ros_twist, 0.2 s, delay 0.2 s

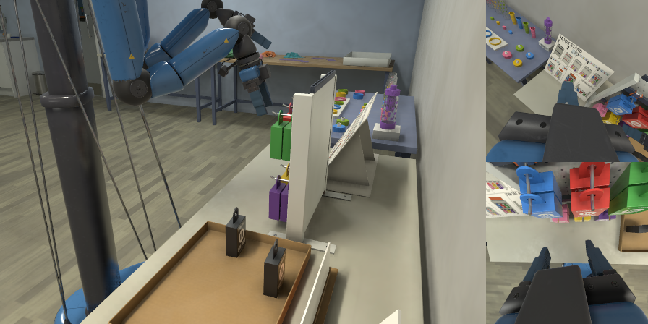R 452 -101 1045, 34 -5 -94, -37 -93 -8, 71. L 511 194 1196, 84 -4 -54, 0 -100 8, 0. Base. Camera 258 -1136 1301, 12 92 -38, 99 -13 0

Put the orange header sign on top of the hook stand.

right_twist: {linear: {x: -0.067, y: -0.021, z: -0.017}, angular: {x: 0.13, y: 0.15, z: 0.15}}
right_gripper: {position: 0.071}
left_twist: {linear: {x: 0.000, y: 0.000, z: 0.000}, angular: {x: 0.00, y: 0.00, z: 0.00}}
left_gripper: {position: 0.000}
cmd_vel: {linear: {x: 0.000, y: 0.000}, angular: {z: 0.00}}
